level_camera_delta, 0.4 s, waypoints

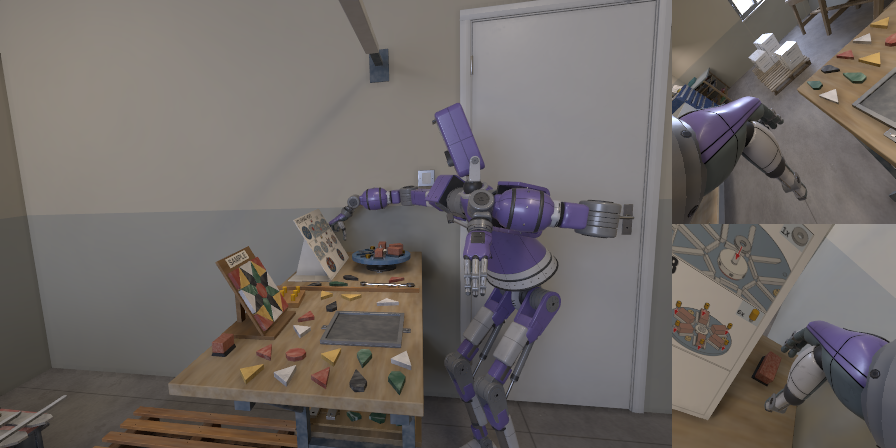R -16 384 2084, 0 100 0, -96 0 29, 78, tips 15 0 124, 24 94 126, 7 93 126, -10 40 66. L 341 322 994, 0 100 0, 38 0 93, 96, tips 15 12 123, 21 -106 124, 4 -106 125, -13 -107 122. Base. Camera 480, -1 15 99, 100 5 0

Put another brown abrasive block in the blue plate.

R461523506500500500500t501500500i500500500m500500500r500500500 L500500500 B500500500
